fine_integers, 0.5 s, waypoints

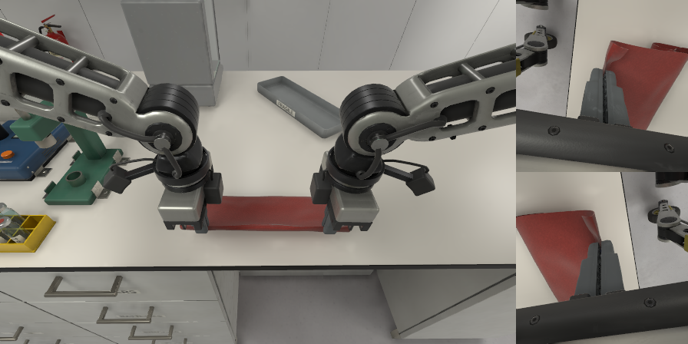R 341 -124 73, 0 0 -100, -100 1 0, 2. L 343 97 73, 0 0 -100, 100 -1 0, 2. Base. Head 0 45. Camera 121 0 422, 71 0 -71, 0 -100 0
34132,-12350,7339,-22050,22361,-13,159,34279,9700,7349,22354,22041,33,165,0,0,0,-1,7848

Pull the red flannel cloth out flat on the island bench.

28882,-12290,2689,-22076,22387,-8,2159,28955,9749,2684,22364,22061,19,2165,-17,-1,2,-7,7836
